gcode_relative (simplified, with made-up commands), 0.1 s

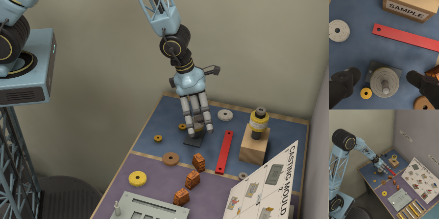R 663 -129 978, 32 -9 -94, -21 -98 2, 70, tips 0 -48 176, 30 119 162, 0 45 178, -30 119 162. Camera 404 -1133 1842, 10 76 -64, 99 -14 -1

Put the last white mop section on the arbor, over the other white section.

G91 G1 X19.3 Y8.0 Z0.3 A-0.5 B-0.3 C0.0 S68.9
M100 (ring) 0.0 -0.9 0.1
